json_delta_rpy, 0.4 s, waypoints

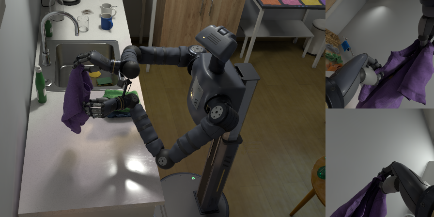R 670 9 474, 83 -21 -51, 50 -12 86, 0, tips 16 47 121, 21 59 126, 4 56 124, -12 53 122, -27 55 109. L 643 48 316, 97 -23 2, -21 -94 -27, 0, tips 17 -44 122, 21 -60 125, 4 -58 124, -13 -54 121, -28 -56 109. Base. Camera 697 1313 1434, -23 -71 -66, -97 21 11

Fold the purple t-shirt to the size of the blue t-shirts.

{"right": {"position": {"x": 5.0, "y": 0.1, "z": -3.5}, "rotation": {"roll": 0.6, "pitch": 0.8, "yaw": 5.2}, "thumb": {"thumb_x": 1.7, "thumb_y": 12.2, "thumb_z": -5.8}, "index": {"index_x": -1.0, "index_y": -13.7, "index_z": -5.1}, "middle": {"middle_x": 0.2, "middle_y": -2.7, "middle_z": -1.2}, "ring": {"ring_x": 0.0, "ring_y": 0.9, "ring_z": 0.0}, "little": {"little_x": 0.2, "little_y": 0.9, "little_z": 0.0}}, "left": {"position": {"x": 7.5, "y": 29.4, "z": 10.6}, "rotation": {"roll": 11.1, "pitch": 1.1, "yaw": -4.9}, "thumb": {"thumb_x": 1.0, "thumb_y": -13.9, "thumb_z": -5.9}, "index": {"index_x": -0.2, "index_y": 14.4, "index_z": -4.8}, "middle": {"middle_x": -0.1, "middle_y": 5.6, "middle_z": -1.7}, "ring": {"ring_x": 0.0, "ring_y": -0.6, "ring_z": 0.0}, "little": {"little_x": -0.1, "little_y": 1.6, "little_z": 0.0}}}
